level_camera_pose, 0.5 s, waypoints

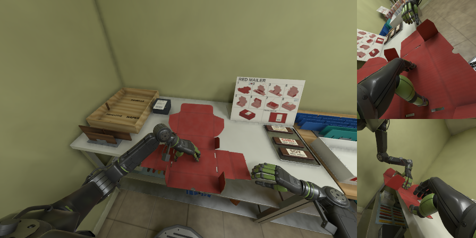R 337 534 217, -69 63 34, -56 -77 29, 30, tips 15 24 124, 21 69 126, 4 69 125, -13 70 122, -27 72 109. L 41 564 328, 2 100 1, -100 2 -2, 96, tips 16 9 123, 21 -104 125, 4 -106 125, -13 -107 122, -28 -104 102. Base. Camera 580, 0 66 75, 100 0 0
R584634304431563534444423529030t500500500i500500500m500500500r500500500l500500500 L510641332502600501400502498096t500500500i500500500m500500500r500500500l500500500 B500500500

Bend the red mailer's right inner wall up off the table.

R579644312431564534443423529031t500499500 L510643332500600500400500498096t500499500i500498500m499499501
